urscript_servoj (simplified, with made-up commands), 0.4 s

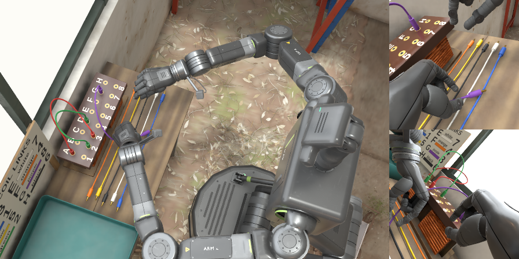R joints 46 48 -51 105 51 -22 6, 570 -123 147, 49 36 -79, 57 55 61, 4, tips 15 33 125, 16 61 125, 6 43 74, -10 40 66, -22 39 59. L joints 79 24 -92 79 83 -38 24, 546 -22 53, -20 -27 -94, -80 59 0, 5, tips 15 -32 124, 16 -62 126, 6 -43 74, -10 -40 66, -22 -39 59. Torso joints 256. Base. Camera 341 439 1509, 1 -35 -94, -94 -32 10
right: servoj([0.8042, 0.8462, -0.8835, 1.8319, 0.8963, -0.3914, 0.1106])
right: rq_move(245)
right: set_thumb([0.015, 0.033, 0.125])
right: set_index([0.016, 0.061, 0.125])
right: set_middle([0.006, 0.043, 0.074])
right: set_ring([-0.010, 0.040, 0.066])
right: set_little([-0.022, 0.039, 0.059])
left: servoj([1.3779, 0.4254, -1.6098, 1.3817, 1.4400, -0.6636, 0.4164])
left: rq_move(241)
left: set_thumb([0.015, -0.032, 0.124])
left: set_index([0.016, -0.062, 0.126])
left: set_middle([0.006, -0.043, 0.074])
left: set_ring([-0.010, -0.040, 0.066])
left: set_little([-0.022, -0.039, 0.059])
set_torso([0.256])
set_base([0.000, 0.000, 0.0000])

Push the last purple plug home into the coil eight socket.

right: servoj([0.5280, 0.6913, -0.5962, 1.9500, 0.5269, -0.6238, 0.5053])
right: rq_move(255)
right: set_thumb([0.015, 0.042, 0.125])
right: set_index([0.017, 0.054, 0.125])
right: set_little([-0.021, 0.039, 0.059])
left: servoj([1.3780, 0.4252, -1.6097, 1.3808, 1.4404, -0.6638, 0.4157])
left: set_index([0.016, -0.061, 0.125])
left: set_little([-0.021, -0.039, 0.059])
set_base([0.000, 0.000, -0.0004])
